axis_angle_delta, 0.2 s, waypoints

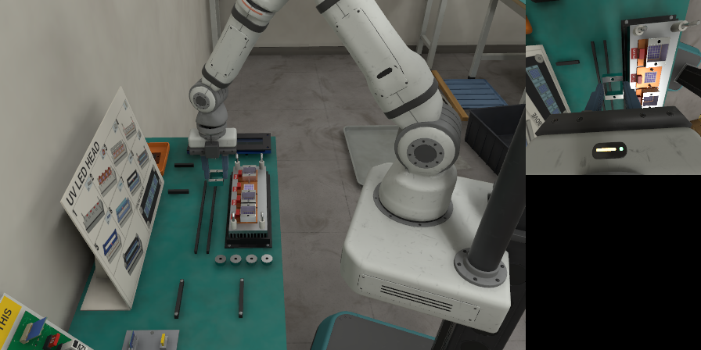R 531 -1 895, 0 0 -100, -93 -37 0, 35. Base. Camera 86 811 1600, 29 -74 -61, -93 -36 -1

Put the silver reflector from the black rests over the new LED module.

position: -7.5 -2.7 0.0; rotation: -0.14 -0.07 -0.99 0.6; gripper: 3.0
base: 0.1 0.0 0.0
